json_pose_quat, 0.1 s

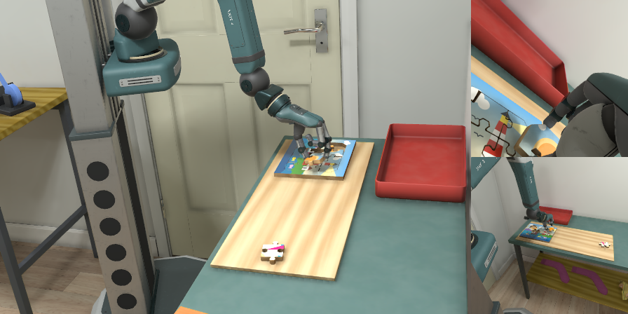R 490 -312 64, 15 -18 -97, 81 -54 23, 24, tips 15 19 125, 16 73 126, 7 43 70. Camera 304 -1659 699, -1 91 -42, 99 -4 -10
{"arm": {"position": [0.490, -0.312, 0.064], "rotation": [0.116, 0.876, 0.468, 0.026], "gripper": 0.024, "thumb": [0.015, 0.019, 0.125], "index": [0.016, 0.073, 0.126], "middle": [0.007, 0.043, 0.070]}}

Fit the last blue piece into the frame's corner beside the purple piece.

{"arm": {"position": [0.525, -0.256, 0.062], "rotation": [0.110, 0.846, 0.521, 0.032], "gripper": 0.010, "thumb": [0.015, 0.023, 0.124], "index": [0.016, 0.070, 0.126], "middle": [0.007, 0.043, 0.071]}}
